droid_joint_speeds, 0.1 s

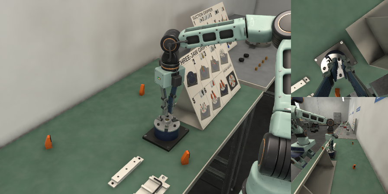R joints 73 49 82 105 130 -75 42, 467 -139 948, -1 0 -100, -32 -95 0, 13. Torso joints 293. Base. Camera -5 614 1573, 51 -67 -54, -79 -61 0

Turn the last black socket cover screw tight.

[0.03, 0.32, 0.28, -0.03, -0.26, -0.27, -1.77, 0.88, 0.000, 0.000, 0.000, 0.00]
